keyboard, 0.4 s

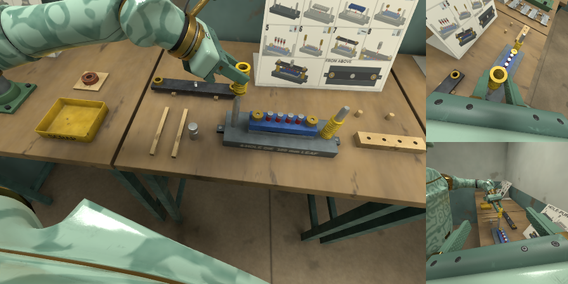R 383 99 177, -91 9 40, 35 -30 89, 110. L 56 274 353, 75 64 18, 23 0 -97, 30. Base. Camera 1330, 0 84 55, 100 0 0

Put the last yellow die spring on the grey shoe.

L> a3 f7 s3 x5
